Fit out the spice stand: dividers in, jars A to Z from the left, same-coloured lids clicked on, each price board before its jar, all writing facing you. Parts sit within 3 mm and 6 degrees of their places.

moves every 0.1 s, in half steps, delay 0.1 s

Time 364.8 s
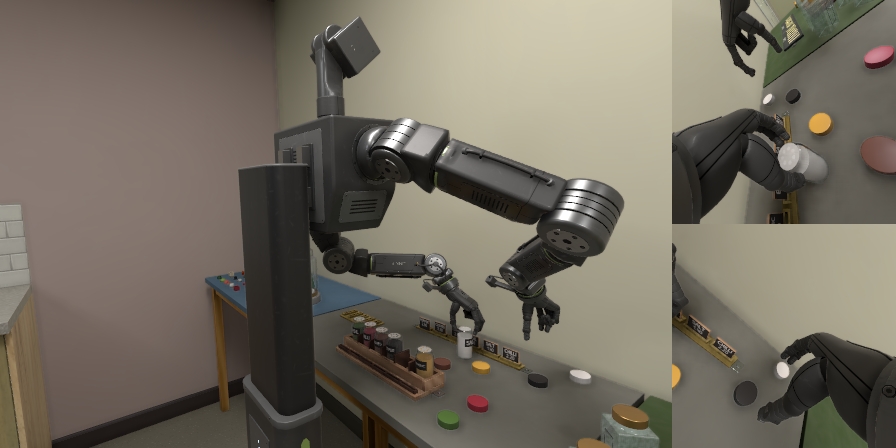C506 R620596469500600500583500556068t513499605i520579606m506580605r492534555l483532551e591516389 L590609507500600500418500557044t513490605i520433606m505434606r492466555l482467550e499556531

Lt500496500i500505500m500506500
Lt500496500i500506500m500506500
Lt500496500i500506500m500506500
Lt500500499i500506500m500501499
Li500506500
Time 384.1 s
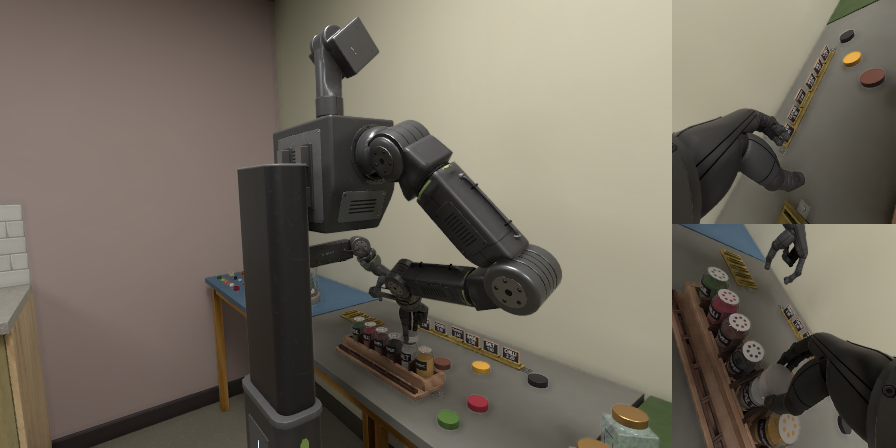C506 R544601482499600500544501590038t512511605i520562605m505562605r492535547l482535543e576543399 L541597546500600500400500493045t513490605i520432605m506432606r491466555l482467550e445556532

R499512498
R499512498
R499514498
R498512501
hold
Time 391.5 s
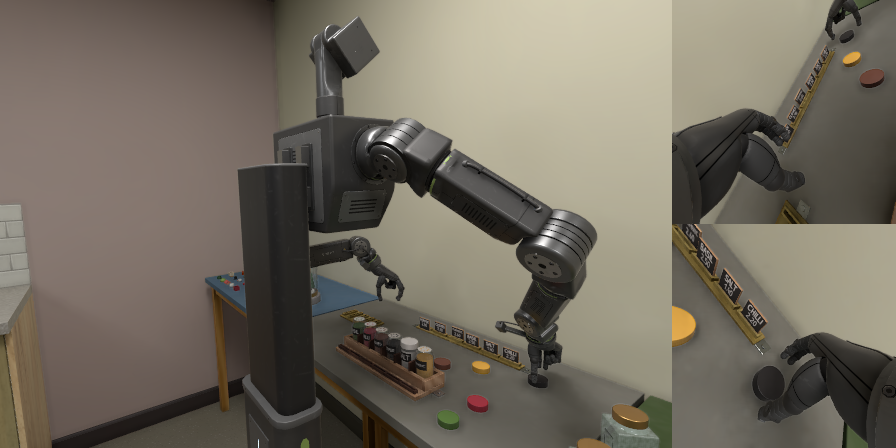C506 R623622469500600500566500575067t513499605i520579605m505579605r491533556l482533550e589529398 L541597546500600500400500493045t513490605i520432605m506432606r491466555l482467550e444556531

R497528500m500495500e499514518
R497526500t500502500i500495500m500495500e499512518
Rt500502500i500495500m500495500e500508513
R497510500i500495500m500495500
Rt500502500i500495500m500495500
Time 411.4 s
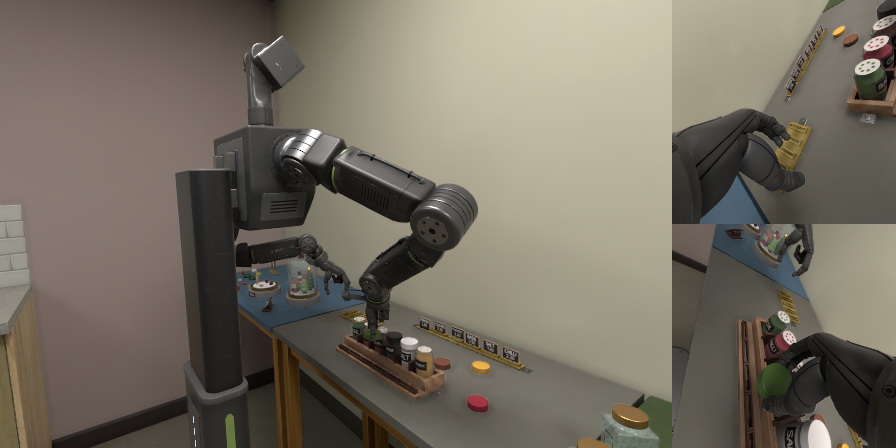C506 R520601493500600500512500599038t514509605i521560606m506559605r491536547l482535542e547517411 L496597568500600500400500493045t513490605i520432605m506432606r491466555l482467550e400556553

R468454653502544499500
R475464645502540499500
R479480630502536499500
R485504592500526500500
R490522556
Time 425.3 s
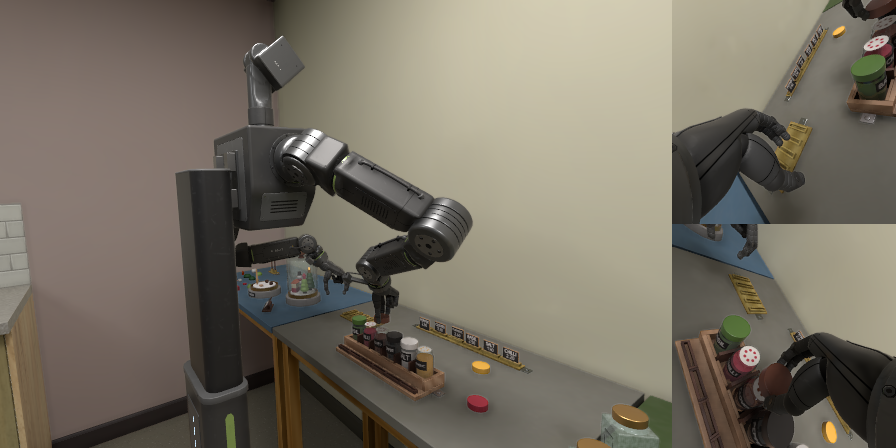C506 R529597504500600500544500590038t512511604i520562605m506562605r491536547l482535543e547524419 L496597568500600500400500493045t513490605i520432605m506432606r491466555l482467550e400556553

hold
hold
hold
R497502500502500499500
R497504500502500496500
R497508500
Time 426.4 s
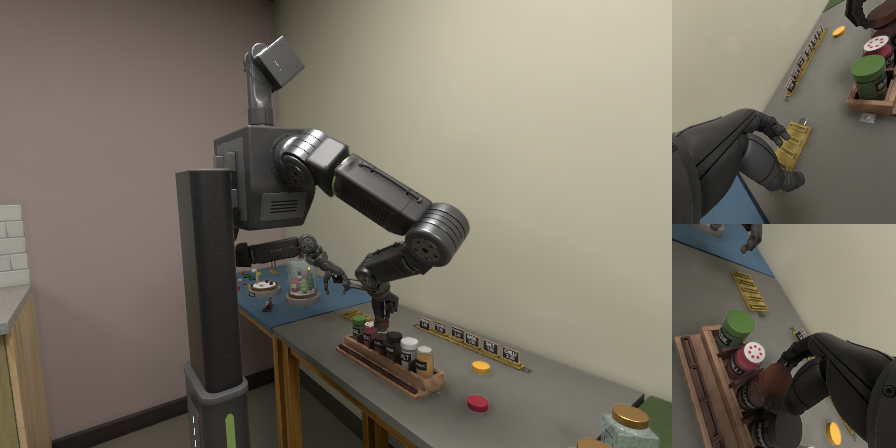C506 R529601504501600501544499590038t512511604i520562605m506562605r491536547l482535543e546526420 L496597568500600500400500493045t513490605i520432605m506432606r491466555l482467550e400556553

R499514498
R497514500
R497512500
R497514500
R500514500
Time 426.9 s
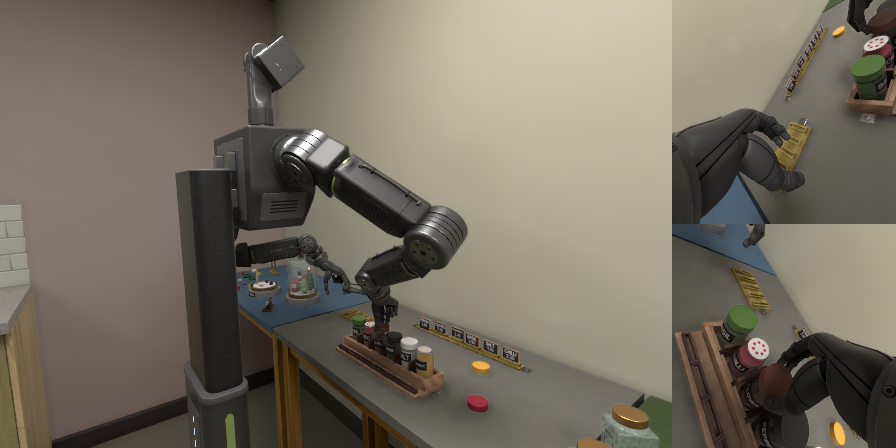C506 R529604504501600501544499590038t512511604i520562605m506562605r491536547l482535543e545527420 L496597568500600500400500493045t513490605i520432605m506432606r491466555l482467550e400556553

R500514500
R499510498
hold
R499504498
hold
hold
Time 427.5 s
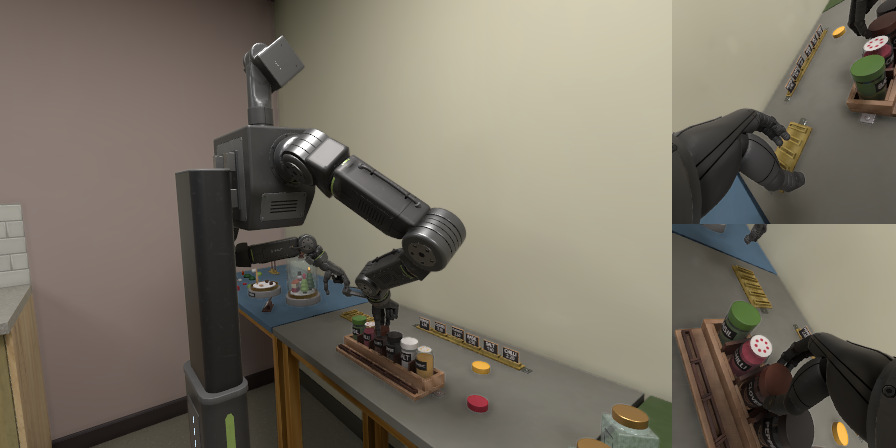C506 R529606504501600501544499590038t512511604i520562605m506561605r491536547l482535543e545528421 L496597568500600500400500493045t513490605i520432605m506432606r491466555l482467550e400556553

R499502498t502520497i499490498m499491497
R499500498t501507499i500497499m500497499
Rt500499500i500501500m500501500
Rt500499500i500501500
Rt500499500i500502500m500502500
R497498500t500498500i500502500m500502500
R497488500t500496500i500507500m500508500r500500501l500499501
R497480500t500494500i500508500m500509500r500498503l500500502
R501472502t500498500r500499505l500499503
R502468506t501501500r500499503l501498505
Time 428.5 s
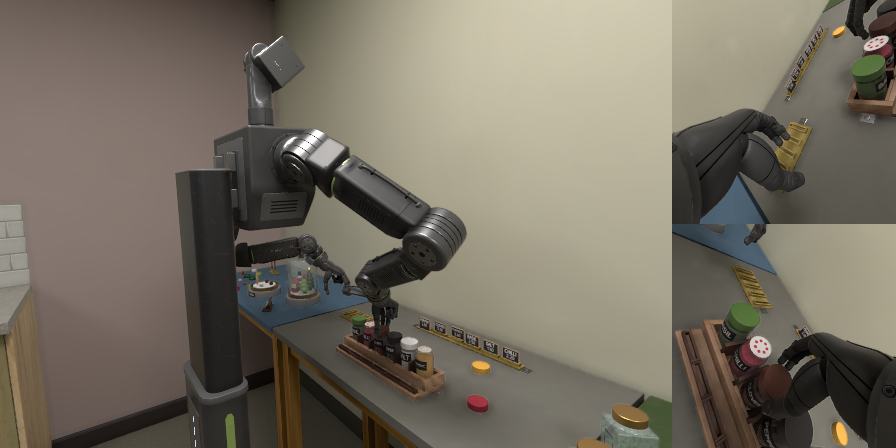C506 R529605504501600501544499590052t512505604i520569605m506569605r491535548l481535544e545528420 L496597568500600500400500493045t513490605i520432605m506432606r491466555l482467550e400556553

R507474520r500500502e515490516
R514484532r500500502l500500502
R515500536t500501500l500500501
R516512533r500500502l500500501
R509520521l501499502
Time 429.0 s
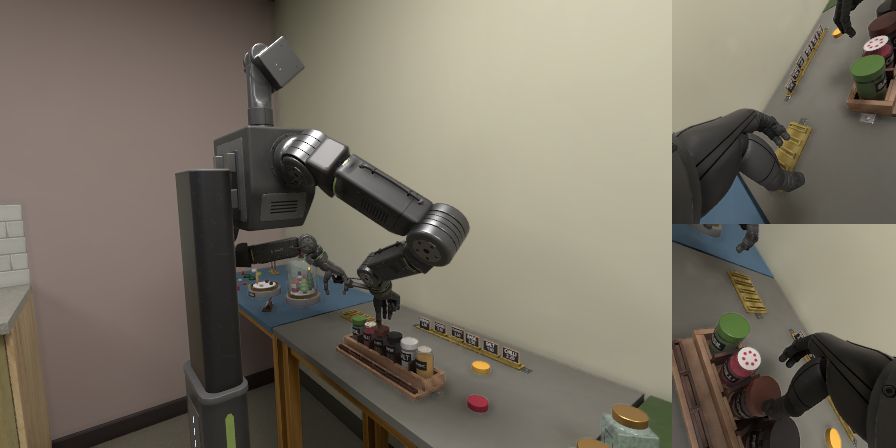C506 R531601508501600501544499590054t513506604i520572605m506573605r491534553l482533548e547526423 L496597568500600500400500493045t513490605i520432605m506432606r491466555l482467550e400556553

R504522512r500500502l501500501
R500524503
R499528498
Rt501504501r500500501
hold
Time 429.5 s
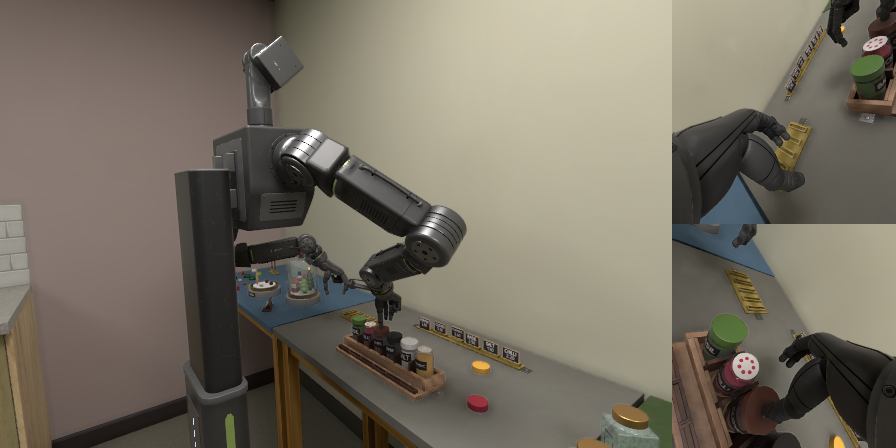C506 R532603511501600500543500590057t511503604i520572605m506573605r491534555l482533550e548528426 L495596568500600500400500493045t513490605i520432605m506432606r491466555l482467550e400556553

R502516496t503505501
R501506494t503506501
R501496494t504507501
R501488494
R500486497t503507501
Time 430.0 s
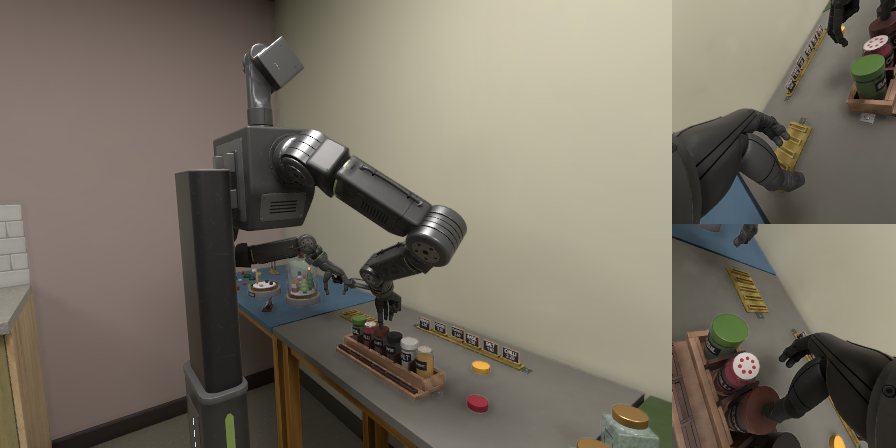C506 R532603511500600499543501590056t512504604i520572605m506573605r491534555l482533550e548528427 L496597568500600500400500493045t513490605i520432605m506432606r491466555l482467550e400556553

hold
Rt499499500
Rt499496499
hold
Rt499498500
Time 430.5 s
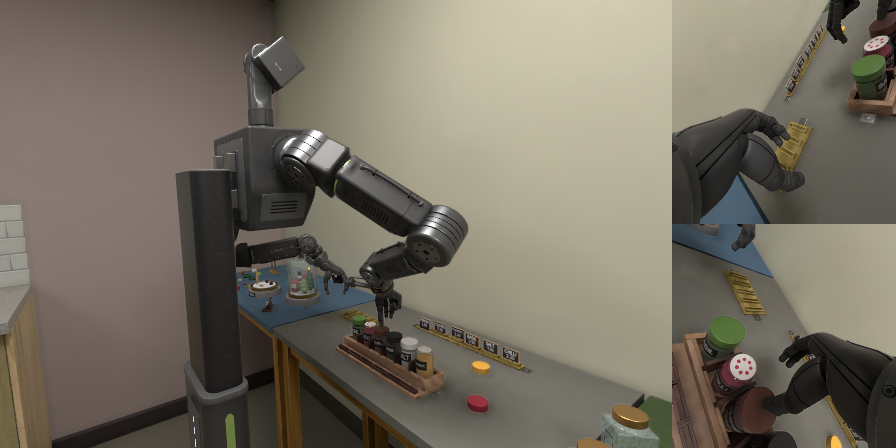C506 R532601511501600501544499590051t514508605i520572605m506573605r491534555l482533550e548527425 L496596568500600500400500493045t513490605i520432605m506432606r491466555l482467550e400556553

Rt499499500
hold
R501492494t500495500i499505500m500505500
R508480484500504500500t500493500i499507500m500507500
R523474465500508500500
R543478434500516500500e501456442
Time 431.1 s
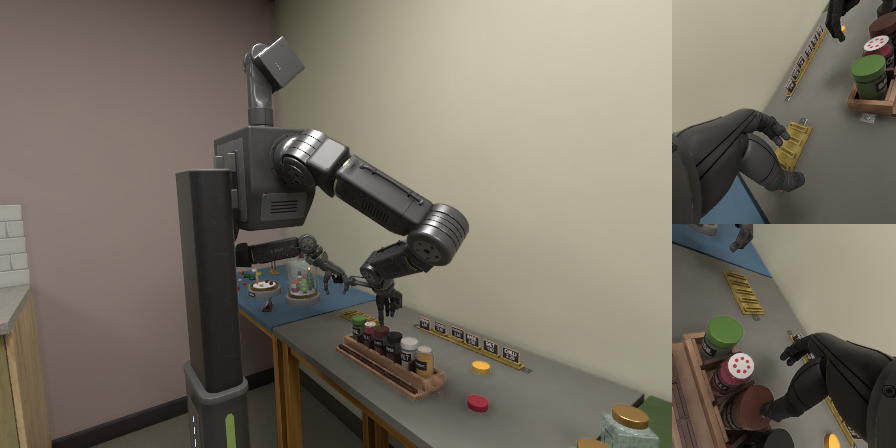C506 R533600510501600501544499590064t513501605i520577605m506578605r491534555l482533550e548527424 L496597568500600500400500493045t513490605i520432605m506432606r491466555l482467550e400556553

R562488407500522500500
R576500386500526500500
R584508376500528500500
R587512370500530500500
R587512367500530500500
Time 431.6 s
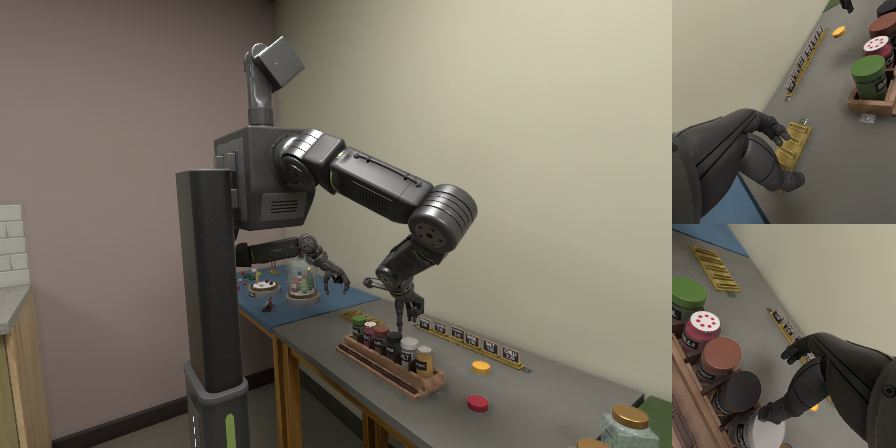C506 R546599491501600501558499582067t513499605i520579605m506580605r491534555l482533550e546517410 L496596568500600500400500493045t513490605i520432605m506432606r491466555l482467550e400556553

R589512369500530500500
R585514371498530501500
R582520377498530501500
R578526385500528500500
R571534395500526500500
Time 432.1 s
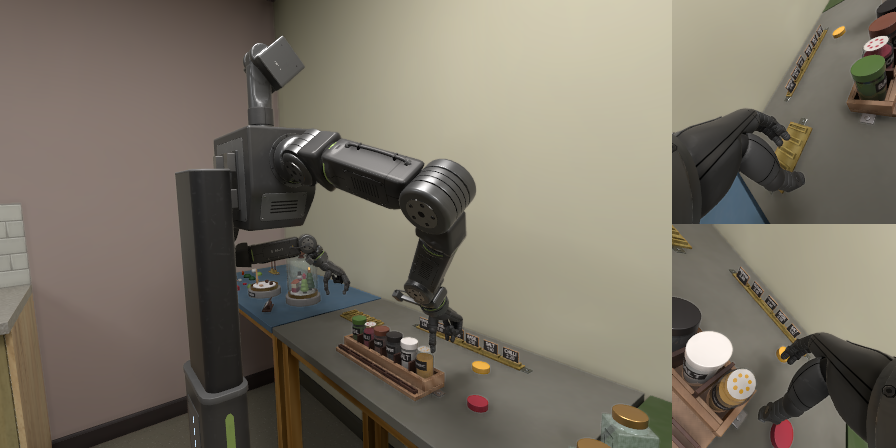C506 R563602466500600501573500568067t513499605i520579605m506580605r491534555l482533550e540507396 L496596568500600500400500493045t513490605i520432605m506432606r491466555l482467550e400556553

R562544407499522498500e496498495
R550554421497518500500
R539562440499514498500
R527568457499510498500
R515566473
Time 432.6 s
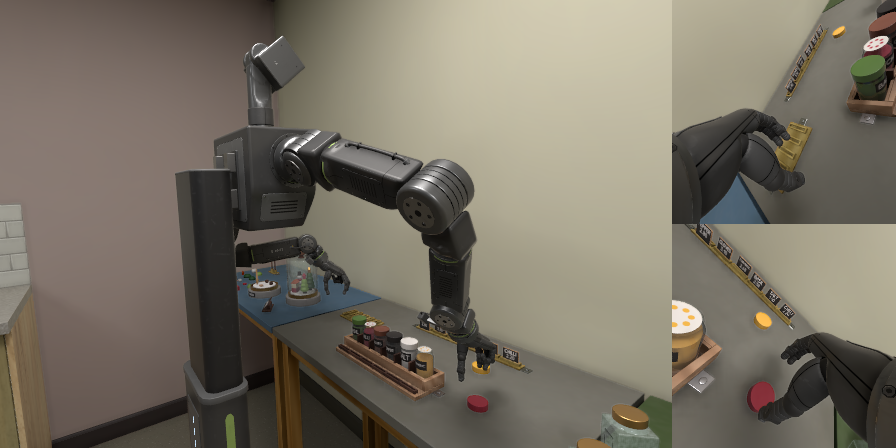C506 R575612450500600500581500558067t513499605i520579605m506580605r491534555l482533550e538507395 L496596568500600500400500493045t513490605i520432605m506432606r491466555l482467550e400556554

R506560485500504500500
R500546493
R498528497
hold
hold
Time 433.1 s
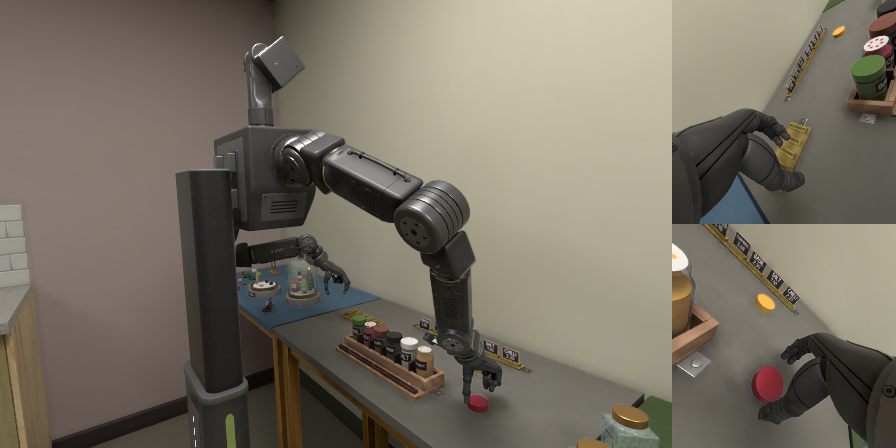C506 R577622447500600501583500556067t513499605i520579605m506580605r491534555l482533550e538515398 L496597568500600500400500493045t513490605i520432605m506432606r491466555l482467550e400556554

hold
hold
R498510501t500505500i500494500m500495500
R498520501
R496528501t500505500i500494500
R496526501t500505500i500494500m500495500
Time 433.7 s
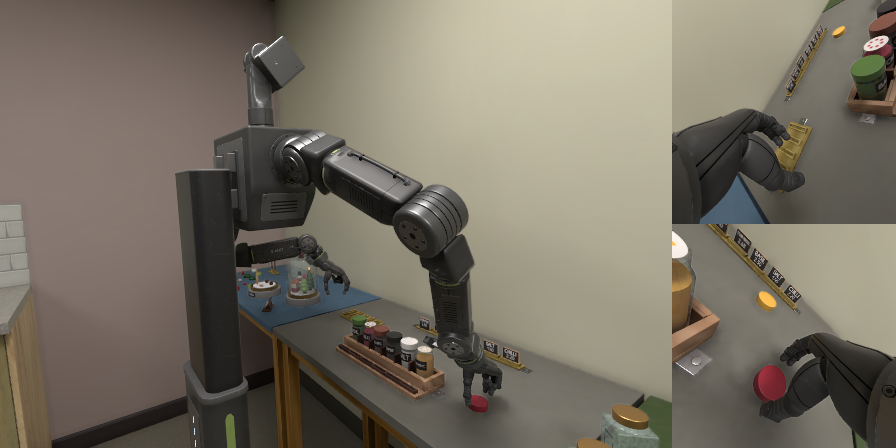C506 R577624447500600500583500556059t513503605i519574605m506576605r491534555l482533550e538517399 L496597568500600500400500493045t513490605i520432605m506432606r491466555l482467550e400556554

R497518500t500505500i500494500m500495500
Rt500505500i500495500m500495500
Rt500504500i500495500m500495500
Rt500504500i500495500m500495500
Rt500504500i500495500m500495500
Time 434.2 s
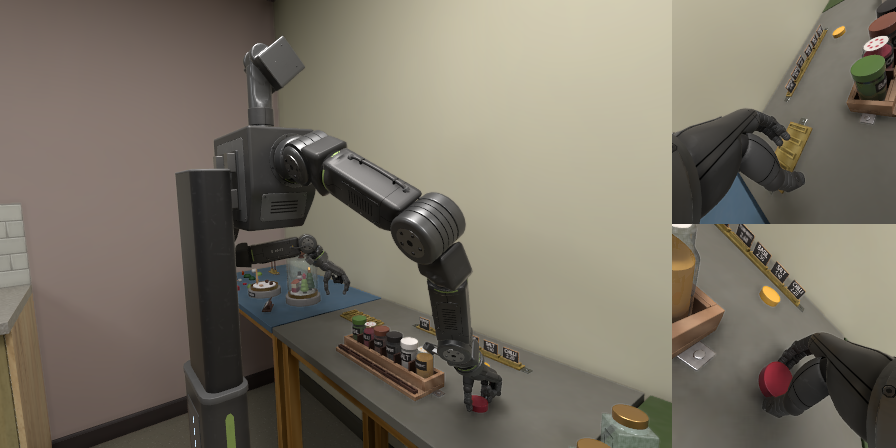C506 R577627447500600500583500556045t513509605i519566605m506569605r491534555l482533550e537520400 L496596568500600500400500493045t513490605i520432605m506432606r491466555l482467550e400556553

Rt500504500i500498500m500495500
Rt500499500i500501500m500495500
Rm500495500
Rt500505500i500498500m500498500
Rt501516498i500493499m499495498r500500498l500500499
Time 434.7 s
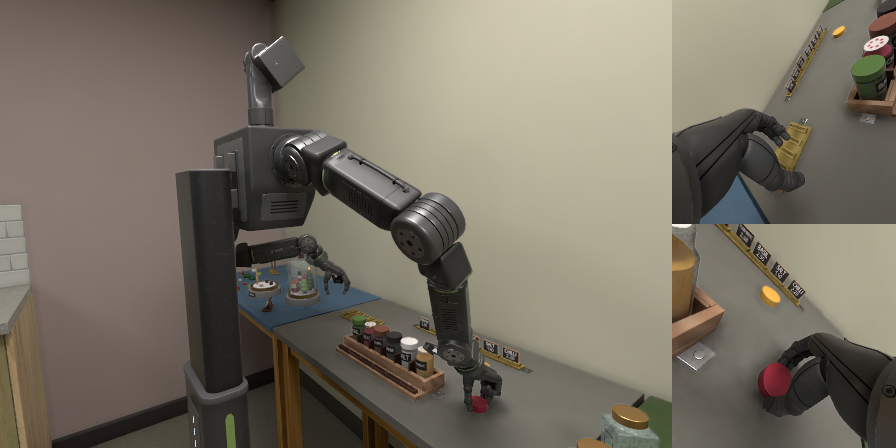C506 R577627447500600500583500556043t513509605i520565605m506563606r491534555l482533550e537520400 L496597568500600500400500493045t513490605i520432605m506432606r491466555l482467550e400556554

Rt502525495i499489498m499492497l500500498
Rt501522496r500500497
Rt501516498i499492499m500492498l501500498
Ri499491499r500500498l501500498
Rr500500498
Rt501516497r500500498l500500498
hold
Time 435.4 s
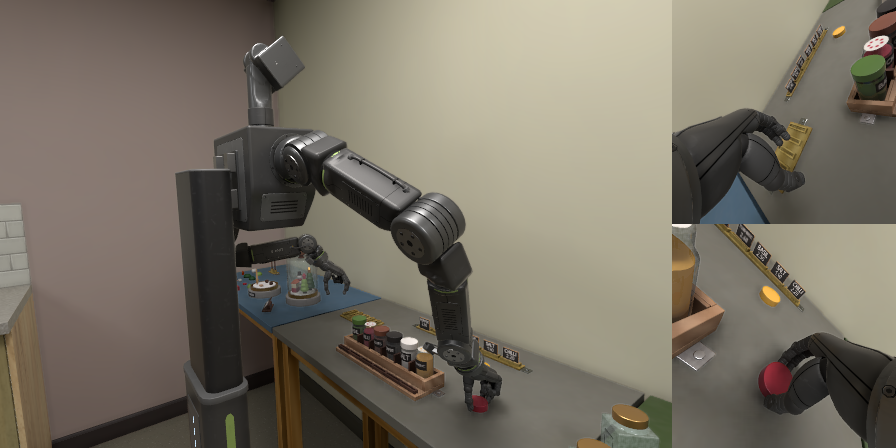C506 R577627447500600500583500556039t513512605i519564605m505563605r492534551l483533546e537520400 L496597568500600500400500493045t513490605i520432605m506432606r491466555l482467550e400556554

R497490500m500493498r500500498l500500498
R496478501
R494450505
R487424513499498498500r500501498l500501499
R470396533500492500500
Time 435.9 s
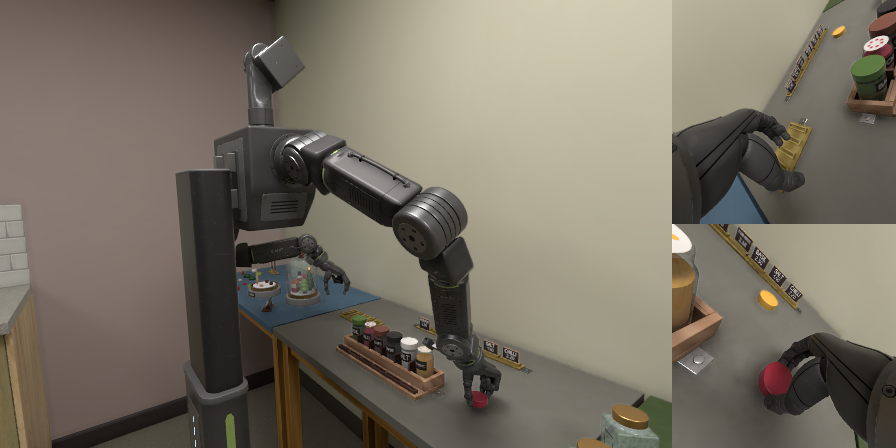C506 R576623447500600500583500556039t513512604i519564605m505563605r492534549l482533544e537518399 L496597568500600500400500493045t513490605i520432605m506432606r491466555l482467550e400556554

R450384556500486500500t501519496i499490498m500492497
R429388582500480500500t501521496i499489498m500490497r500501499l500501499
R413402604500476500500t501524495i499488498m500489497
R400424619498474501500r500501499e514494512
R393442627500472503500r500501499e522516529
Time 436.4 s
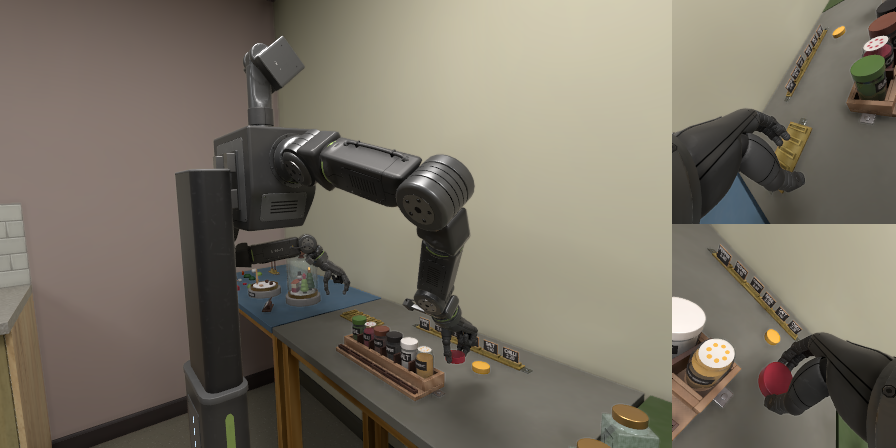C506 R566603461501600500577499564038t512512604i520564605m505563605r492535547l482535543e538505394 L496597568500600500400500493045t513490605i520432605m506432606r491466555l482467550e400556553

R390458630501470502500e530532545
R390468632501470502500e531550560
R388474634500470500500e532564574
R387478635500470500500e531572590
R387480635500470500500e528576602
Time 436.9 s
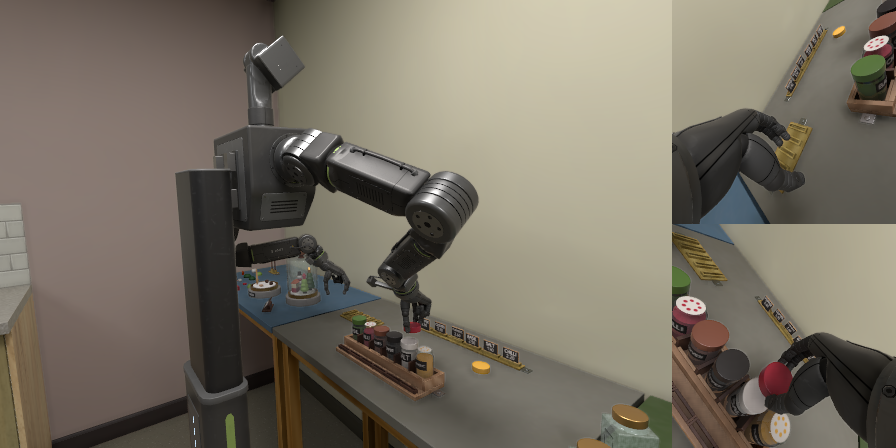C506 R545595487500600500563500578038t512512604i520564605m506563605r492536547l482535543e543512403 L496597568500600500400500493045t513490605i520432605m506432606r491466555l482467550e400556553

R390482632500470500500e524574613
R398492623500472500500e516570616
R409504608501474502500e507564611
R434522578501482502500
R458532547
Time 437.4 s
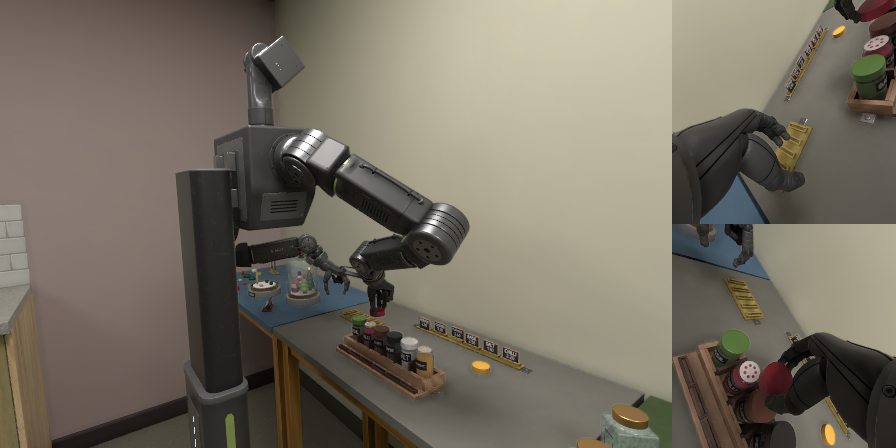C506 R525594511500600500547500588038t512512604i520564605m506563605r492536547l482535543e548526424 L496597568500600500400500493045t513490605i520432605m506432606r491466555l482467550e400556553

R480530520
hold
hold
R499502498
Rt503523495
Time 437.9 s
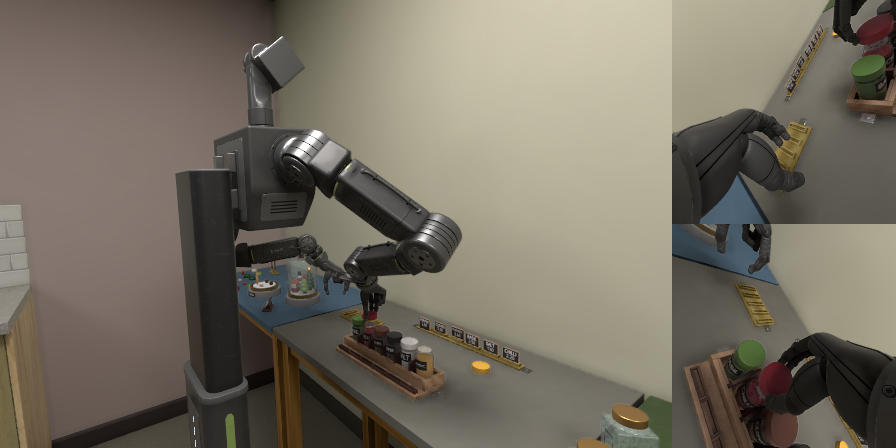C506 R521598515500600500544500590038t512512604i520564605m506563605r492536547l482535543e546532431 L496597568500600500400500493045t513490605i520432605m506432606r491466555l482467550e400556553

hold
hold
R499500498
R500502497503498500500
R502506496504498502500
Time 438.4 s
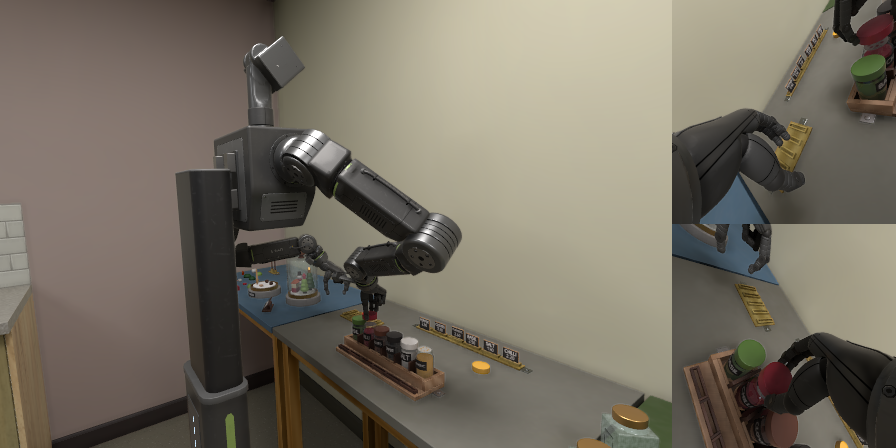C506 R521599515500600500544500590038t513512604i520564605m506563605r492536547l482535543e546532431 L496597568500600500400500493045t513490605i520432605m506432606r491466555l482467550e400556553

R502508496
R500512497
R499512498
R497514500
R497514500
